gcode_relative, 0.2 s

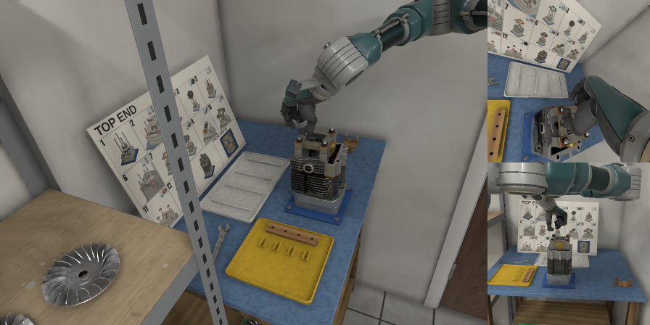R 539 -190 1027, 4 -3 -100, 85 -53 5, 8, tips 18 31 106, 18 64 108, 6 44 74, -10 40 66, -22 39 59. Base. Camera 307 493 1443, 41 -72 -57, -90 -43 -10

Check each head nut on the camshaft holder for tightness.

G91 G1 X0.2 Y-3.7 Z4.7 A0.1 B0.3 C14.3 S8.0
